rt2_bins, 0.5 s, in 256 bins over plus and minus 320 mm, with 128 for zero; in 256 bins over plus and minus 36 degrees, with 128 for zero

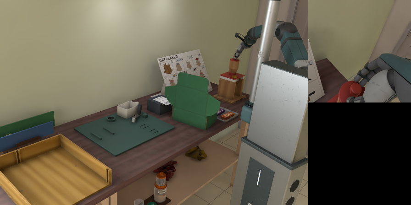R 371 703 1098, -24 34 -91, 82 57 0, 34, tips 15 22 124, 22 71 126, 4 71 125. Base. Camera -1200 -665 1613, 52 76 -40, 84 -55 5

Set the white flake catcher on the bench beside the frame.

0 123 130 146 127 124 137 165 128 128 128 128 128 128 128 128 128 128 128 128
